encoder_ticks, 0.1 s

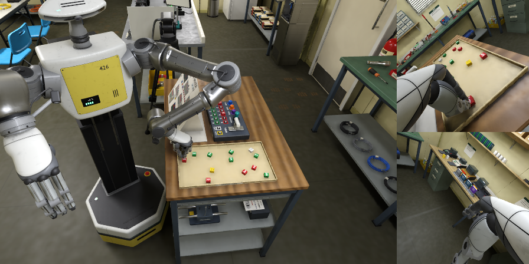R joints 79 66 -37 102 -107 98 -133, 606 -224 423, 0 0 -100, 100 0 0, 104, tips 9 -10 133, 25 112 135, 7 113 135, -11 113 131. L joints 82 48 -108 133 -127 99 -17, 395 231 39, 0 0 -100, -59 -81 0, 0, tips 17 -42 134, 18 -55 136, 7 -47 74, -11 -45 66. Torso joints 787. Base. Camera 1033 -152 899, -59 43 -69, 57 82 3
2950,2797,1629,3206,833,3168,538,104,9,-10,133,25,112,135,7,113,135,-11,113,131,2980,2591,825,3566,605,3169,1855,0,17,-42,134,18,-55,136,7,-47,74,-11,-45,66,787,0,0,2048

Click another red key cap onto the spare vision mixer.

2949,2797,1629,3206,833,3167,538,104,9,-10,133,25,112,135,7,113,135,-11,113,131,2980,2591,825,3566,605,3169,1855,0,16,-34,134,17,-65,137,7,-47,77,-11,-44,68,787,0,0,2048
